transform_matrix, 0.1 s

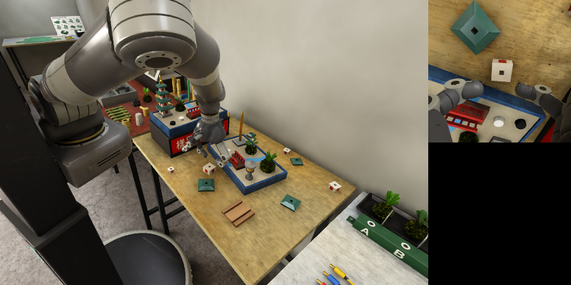R 372 -227 56, 2 0 -100, 17 99 0, 45, tips 0 -35 158, 30 119 162, 0 33 160, -30 124 157. Base. Camera -175 -585 581, 70 44 -56, 54 -84 0
matrix: -0.986 0.168 0.020 0.372 0.168 0.986 -0.003 -0.227 -0.020 0.000 -1.000 0.056; gripper: 0.045; thumb: 0.000 -0.035 0.158; index: 0.030 0.119 0.162; middle: 0.000 0.033 0.160; ring: -0.030 0.124 0.157
base: 0.000 0.000 0.000

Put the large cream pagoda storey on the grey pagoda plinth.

matrix: -0.979 0.203 -0.004 0.366 0.203 0.979 -0.005 -0.222 0.003 -0.006 -1.000 0.037; index: 0.030 0.123 0.158; middle: 0.000 0.033 0.161
